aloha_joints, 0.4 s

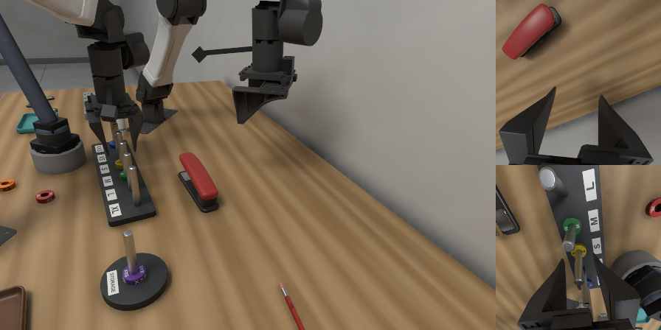R joints 80 18 98 63 88 -52, 146 16 58, -3 2 -100, -74 -67 1, 50. L joints 29 32 58 88 94 27, 386 113 142, 7 5 -100, 4 100 5, 75. Camera 528 -489 372, -18 85 -50, 97 25 6
[0.503, 0.562, 1.007, 1.535, 1.648, 0.463, 1.00, 1.396, 0.317, 1.703, 1.106, 1.542, -0.908, 0.67]

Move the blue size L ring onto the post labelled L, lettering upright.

[0.503, 0.562, 1.007, 1.535, 1.648, 0.463, 1.00, 1.437, 0.316, 1.418, 1.376, 1.540, -0.953, 0.59]
